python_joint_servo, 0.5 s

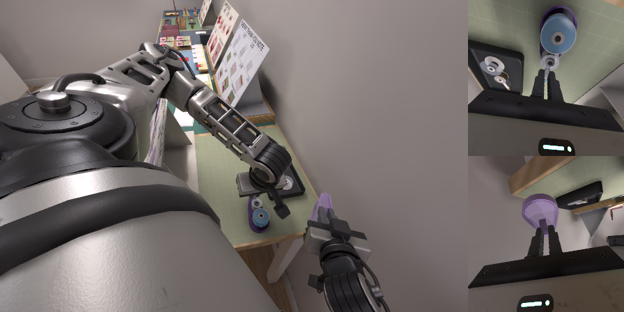R joints 17 12 -65 104 -19 -45 44, 411 112 87, 72 56 -41, -61 79 0, 11. L joints 74 60 -110 126 50 -81 141, 324 278 54, 12 27 -96, -91 42 0, 8. Torso joints 468. Base. Head 53 47. Camera 88 64 541, 42 55 -73, 80 -61 0
right.servo_j([0.302, 0.209, -1.137, 1.816, -0.331, -0.789, 0.769])
right.gripper.move(0.011)
left.servo_j([1.291, 1.046, -1.928, 2.204, 0.880, -1.422, 2.466])
left.gripper.move(0.008)
torso.move(0.468)
base.move(0.000, 0.000, 0.000)
head.move(0.921, 0.814)

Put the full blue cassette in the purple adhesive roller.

right.gripper.move(0.000)
left.servo_j([1.246, 1.033, -1.944, 2.173, 0.818, -1.386, 2.479])
left.gripper.move(0.000)
